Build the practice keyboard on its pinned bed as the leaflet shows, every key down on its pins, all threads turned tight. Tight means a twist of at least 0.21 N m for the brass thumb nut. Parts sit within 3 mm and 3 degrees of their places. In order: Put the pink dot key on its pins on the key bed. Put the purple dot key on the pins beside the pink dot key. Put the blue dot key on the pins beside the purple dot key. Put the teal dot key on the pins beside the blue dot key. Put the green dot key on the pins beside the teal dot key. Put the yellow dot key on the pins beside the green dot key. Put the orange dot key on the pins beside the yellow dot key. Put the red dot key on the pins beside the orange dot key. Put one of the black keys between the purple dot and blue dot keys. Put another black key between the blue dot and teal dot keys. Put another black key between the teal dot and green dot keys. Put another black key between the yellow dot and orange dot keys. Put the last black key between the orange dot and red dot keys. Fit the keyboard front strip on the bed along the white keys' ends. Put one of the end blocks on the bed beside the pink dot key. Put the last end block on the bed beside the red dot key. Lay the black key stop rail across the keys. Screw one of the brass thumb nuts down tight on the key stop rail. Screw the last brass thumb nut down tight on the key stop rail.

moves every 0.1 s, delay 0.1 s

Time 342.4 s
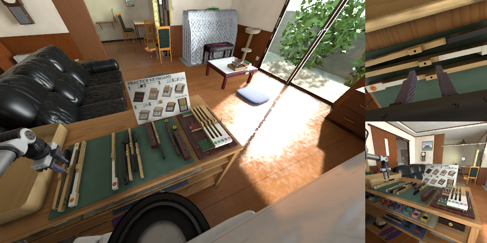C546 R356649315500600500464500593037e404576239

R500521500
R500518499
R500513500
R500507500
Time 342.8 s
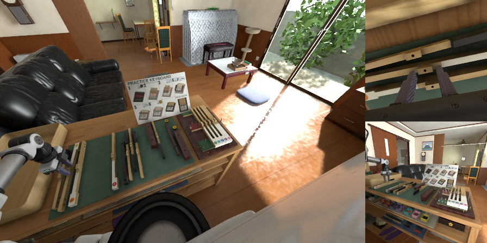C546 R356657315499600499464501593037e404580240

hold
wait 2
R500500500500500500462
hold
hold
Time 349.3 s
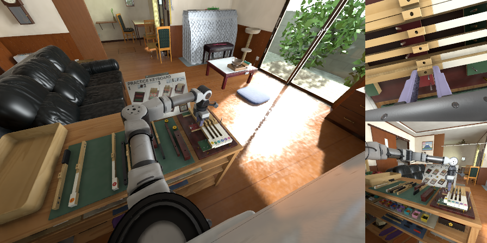C546 R528649388500600500537500407027e458579331

R500505500
R500505500
R500505500
hold
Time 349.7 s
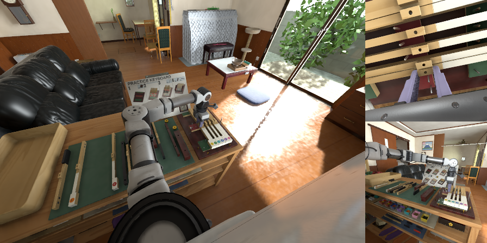C546 R528651388500600500537500407027e458580331

hold
R500501500500500500510
R500501500500500500507
hold
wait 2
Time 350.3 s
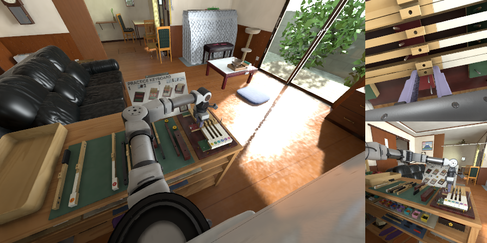C546 R528651388500600500537500407034e458580331

hold
R500500500
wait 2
R500489500
R498479499500500500503
R492472497
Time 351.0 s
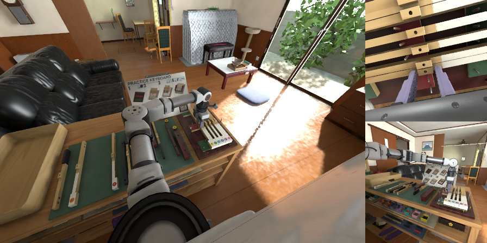C546 R528647388500600501537500407034e458578330

R483474492
R467478486
R452486480
R442493476
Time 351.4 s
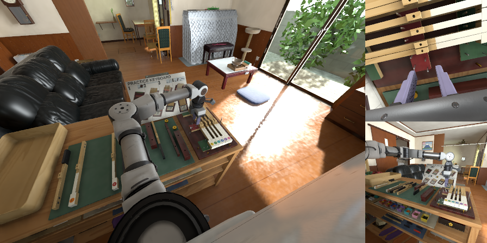C546 R516638383500600501537501407037e446573324

R438498474
R437500474
R436500474e456502456
R436500474
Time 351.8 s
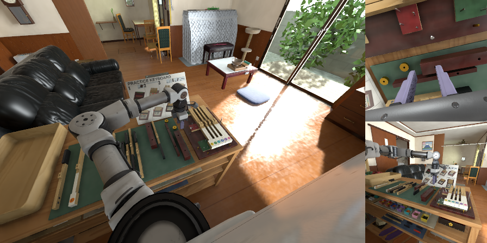C546 R491637373501600501537501407037e426572308

R436501473
R437501473499500501500
R437501473
R437500473
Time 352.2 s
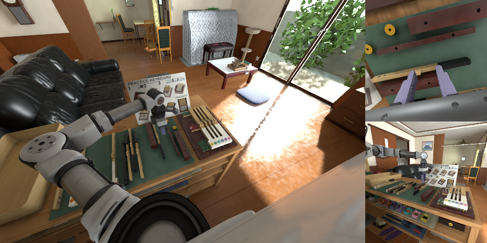C546 R462638360500600500537500407037e413572287

R436500473
R437500474499501500500
R437500474
R437500474
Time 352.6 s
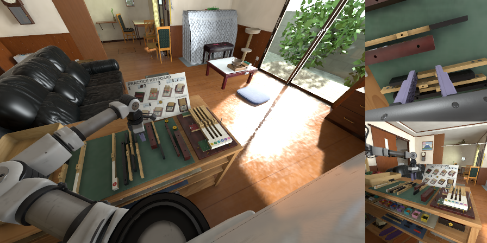C546 R439638351501600500536500407037e406572267

R436500474
R437500474e496502462
R437500474e498503466
R437500474e499504469
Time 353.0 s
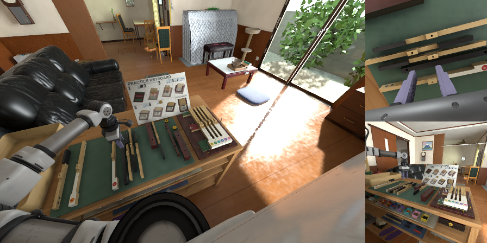C546 R413637340501600500536499407037e404572250

R436499474
R437500474
R437503474
R438505475
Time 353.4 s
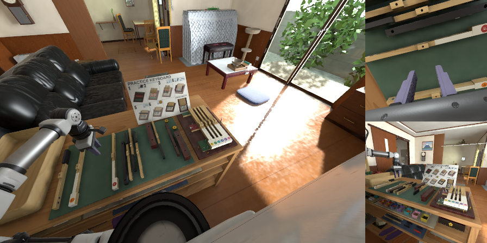C546 R388638330501600499536499407037e404573241

R441507476
R449511479
R460514484
R475517490
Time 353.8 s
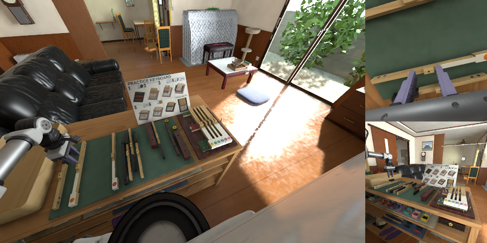C546 R367642321501600499536499407037e404576239

R488516496
R496510499
hold
hold
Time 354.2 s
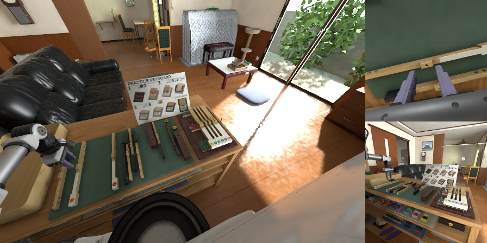C546 R363646320500600499536499407037e404578239

hold
R500508500500499500500
R500516499
R500522499500499500500
R500522500
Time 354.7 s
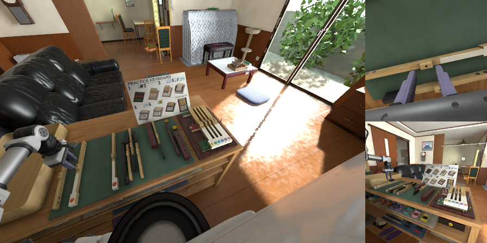C546 R363652319500600499537499407037e404580239

R500518501
R500514500
hold
hold
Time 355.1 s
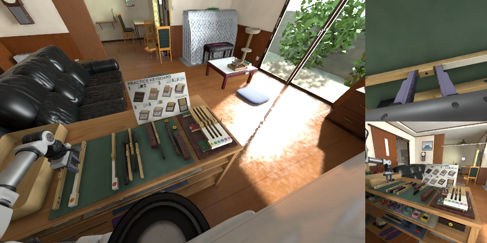C546 R363657319500600499537499407037e404583240

hold
R500500500
hold
hold
R500500500500500500462
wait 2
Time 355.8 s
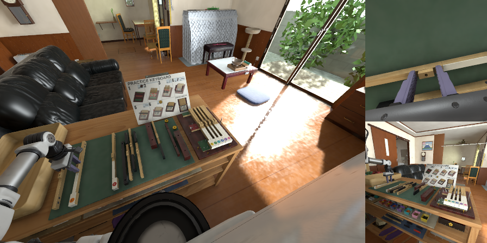C546 R363658319500600499537499407037e404583240

hold
hold
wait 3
R500489500
R502477501
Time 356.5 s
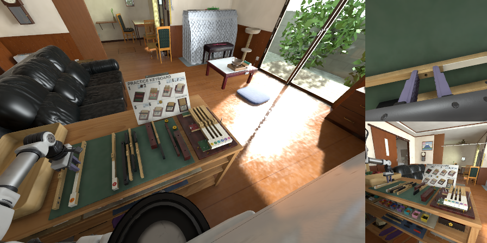C546 R363655319500600499537499407027e404583240

R508462503
R518455506
R531454513
R543462518
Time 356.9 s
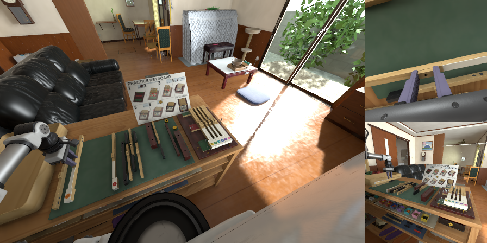C546 R370640322500600500537500407027e404574238

R553472522
R559481524
R562489526
R563495526500501500500
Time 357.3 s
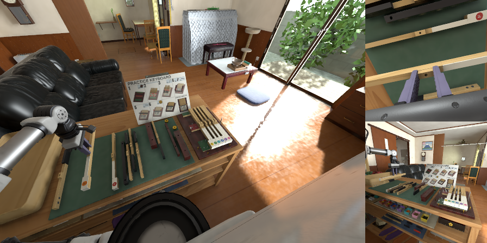C546 R393631332500600499537500407027e404568242

R564498527
R564500527
R563500527e501502534
R563500526
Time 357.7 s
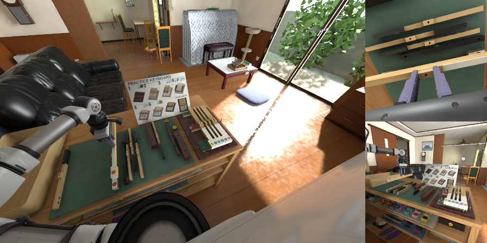C546 R419630343499600499537500407027e404566253

R563500526
R564500526
R563500527500501499500
R563500527
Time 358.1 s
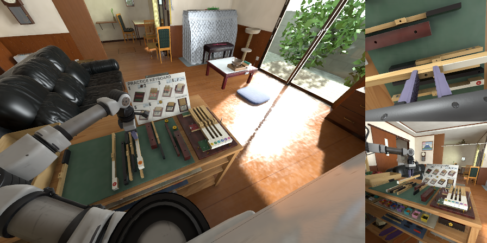C546 R445630353500600499536499407027e407566271

R563500527
R563499526
R563499526
R563499527
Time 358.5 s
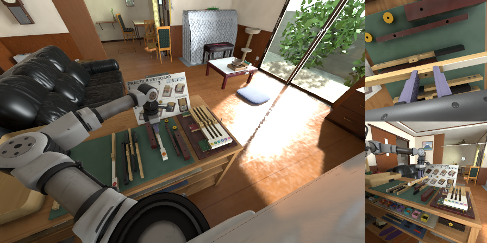C546 R470630364500600499536499407027e416565292

R564500527
R564500527501501500500e538504549
R563499526
R563500526
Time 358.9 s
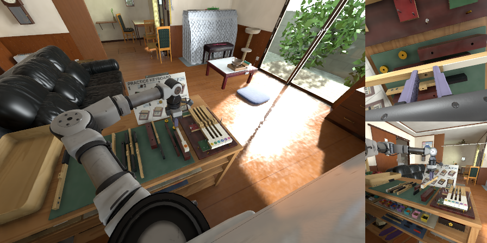C546 R496631375500600499535499406027e431566312

R560503526
R556507524
R544515519
R531522513
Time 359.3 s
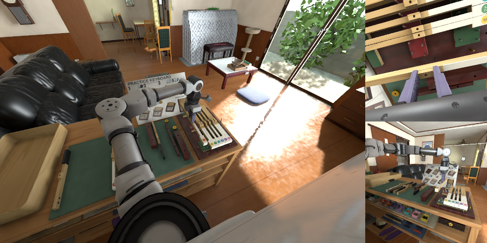C546 R520635385499600499535500406027e449568326

R516523507
R506519503
R501511501
hold
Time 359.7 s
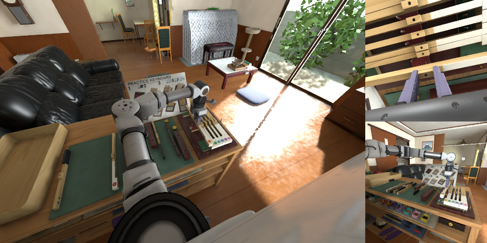C546 R523641386500600500535500406027e453572328

hold
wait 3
R500501500500499500500
R500502500
R500504500500499499500
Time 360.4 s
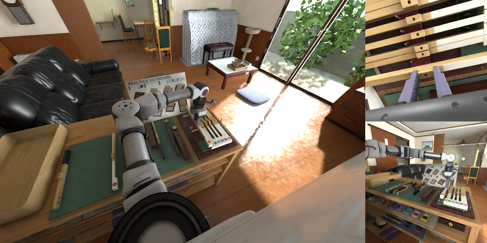C546 R523642386500600500536500407027e453573328

R500505500
R500506500
R500505500
R500505501
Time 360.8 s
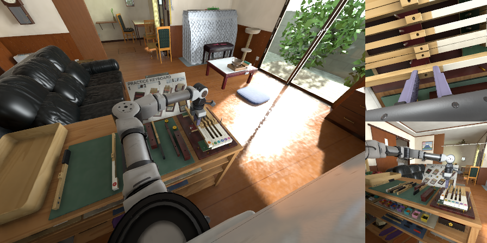C546 R523644386501600500536500407027e453574328

R500505501
R500506500
R500506500
R500505500
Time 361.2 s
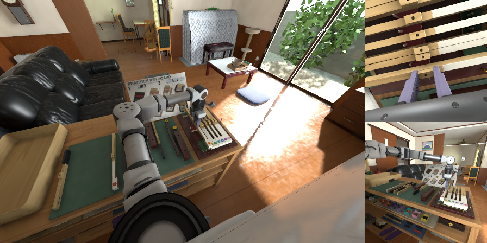C546 R523646386501600500536500407027e453575328

R500505500
R500505500
R500506500
R500505500
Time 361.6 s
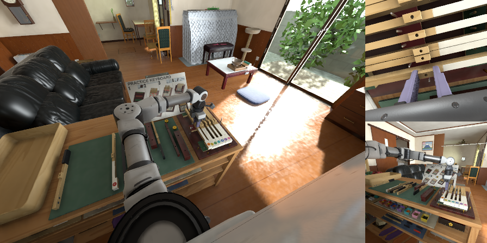C546 R523649386500600500536500407027e453576328

R500505500
R500505500
R500505500
R500503500
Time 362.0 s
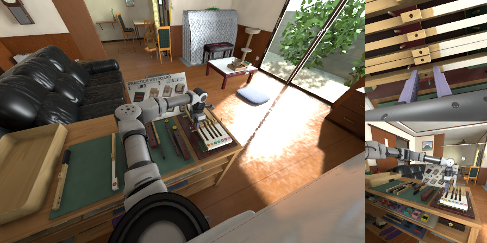C546 R523651386501600500536500407027e453577328

hold
hold
R500500500500500500510
R500500500500500500507
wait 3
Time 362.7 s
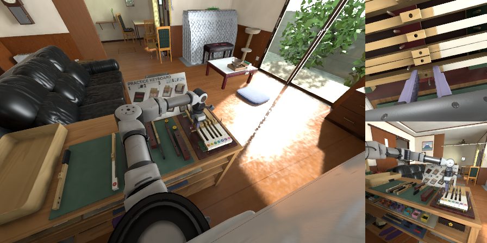C546 R523651386500600500536500407037e453577328

hold
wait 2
R500490500
R499479500500500500503
R493470497
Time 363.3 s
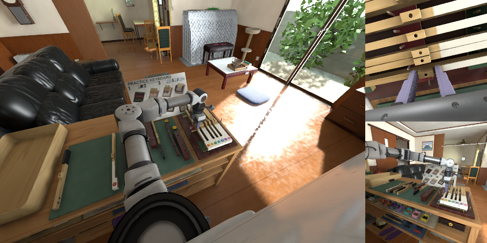C546 R523647386500600500536500407034e453575328

R485470493
R471474488
R459481483
R447490478
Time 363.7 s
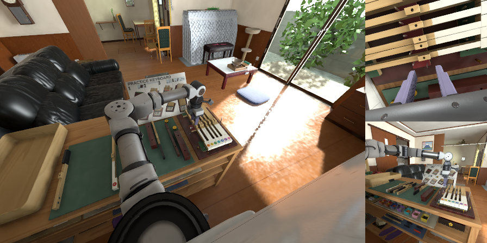C546 R515637383501600500536500407037e443569322

R441496475499500501500
R438500474e456499459
R438500474e458502456
R438501474e461501453
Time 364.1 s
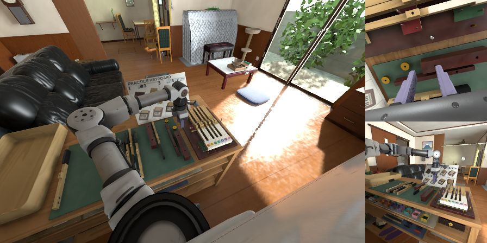C546 R488635371500600500536500407037e425568306

R439500474
R439501473
R439500474
R438500474
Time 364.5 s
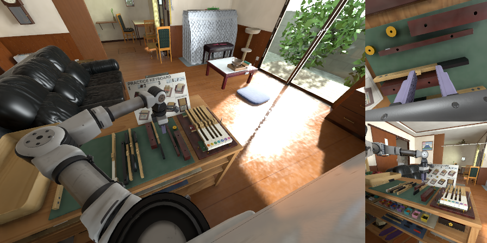C546 R463635361500600500536500407037e412567285

R438500474
R438500474
R439500474
R439501474
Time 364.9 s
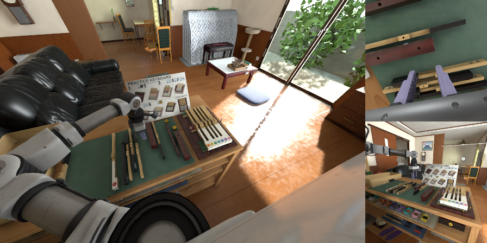C546 R441635352500600500536500407037e406567266

R439503475
R440507475
R443510477
R452515480
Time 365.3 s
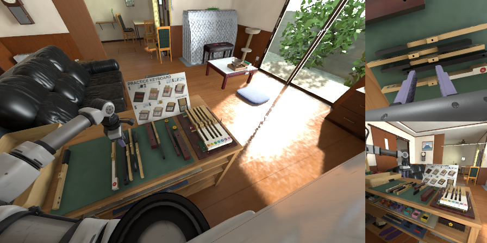C546 R416637341500600500536499407037e404569250

R464518485
R479519491
R490516496
R497510499
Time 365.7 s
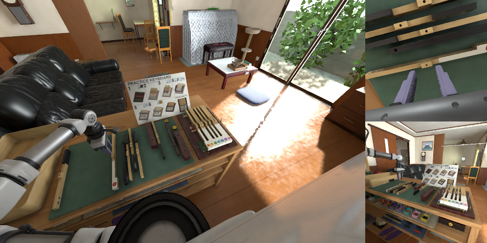C546 R403644336500600499536499407037e404572246

hold
hold
hold
R499508500
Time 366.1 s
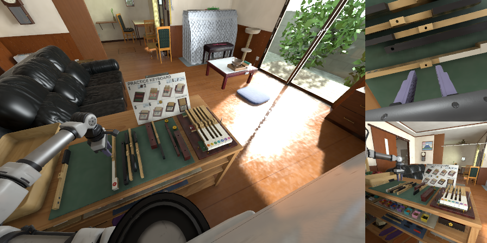C546 R403646336500600499536499407037e404573246

R499516500501499500500
R499522500
R500522500
R500519500
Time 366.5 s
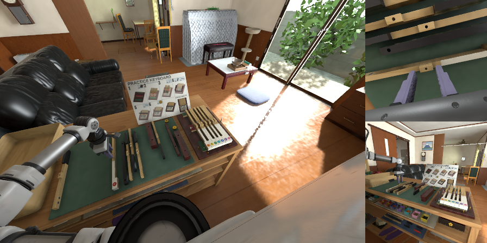C546 R403655336500600500537500407037e403577246

R500514501
R500507500
hold
hold
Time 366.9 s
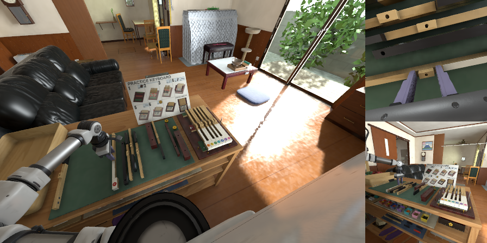C546 R403657336500600500537500407037e403579247

hold
R500500500500500500462
hold
hold
hold
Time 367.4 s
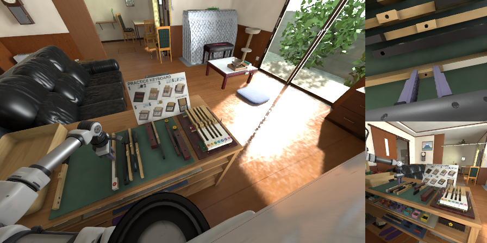C546 R403657335500600500537500407028e403579247

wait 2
R500489501
R502476501
R508461503
R517453506
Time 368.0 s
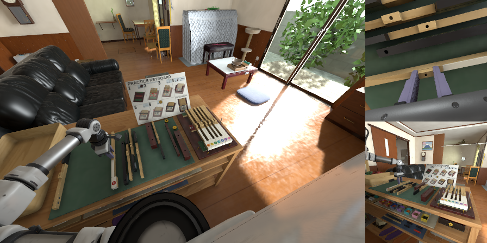C546 R403651336500600500537500407027e404574246

R529453512
R541460517
R552470521499501500500
R558479524
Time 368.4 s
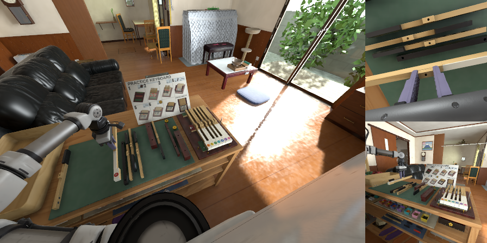C546 R416633341500600500537500407027e405565253

R562487526
R564494527
R564498527
R564499527
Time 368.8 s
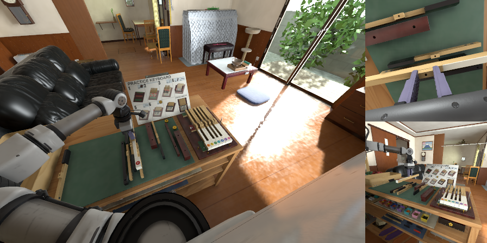C546 R442629352500600499537500407027e408562271

R563500527501501500500e517503550
R563500527
R564500527
R564499527
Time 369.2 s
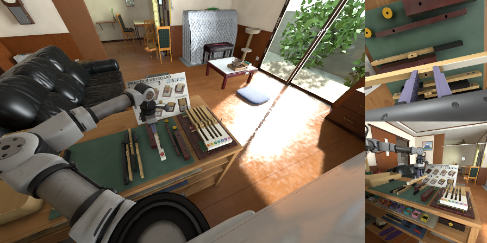C546 R471629364499600500536500407027e417562292

R564499527501501499500
R563500527
R562500527
R559500525
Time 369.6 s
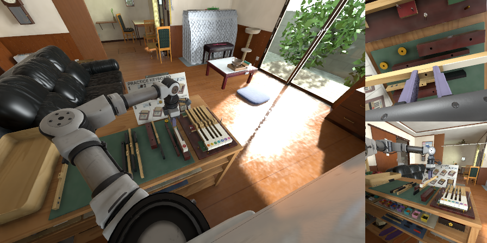C546 R493629374500600500535500406027e432562311

R551503521
R541508517
R528518513
R518526509
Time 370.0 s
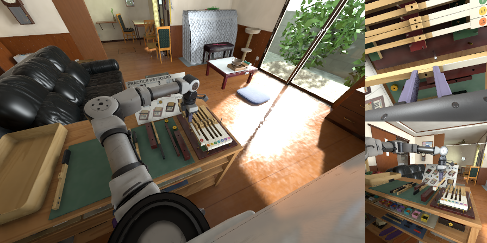C546 R513631382500600500535500406027e445565323

R509527504
R503521502
R500511500
R500504500
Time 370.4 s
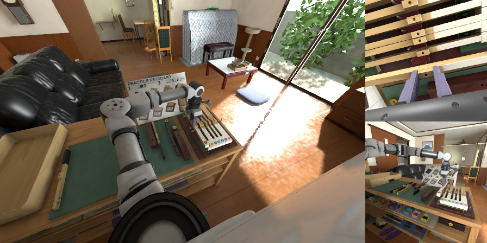C546 R516641383500600500535500406027e448569325

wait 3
R500500500
R500501500500499500500
R500503500
R500504500
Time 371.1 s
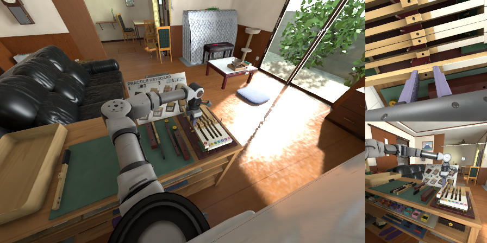C546 R516642383500600500536500407027e448570325

R500505500
R500505500
R500506500
R501506500
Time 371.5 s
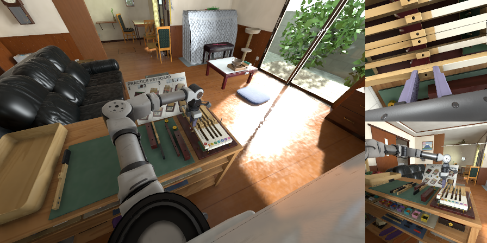C546 R516644383500600501536500407027e448571325

R501505500
R500505500
R500505500
R500506500
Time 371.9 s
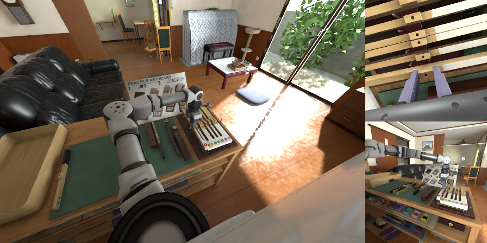C546 R516646383500600500536500407027e448572325

R500505500
R500505500
R500505500
R500505500
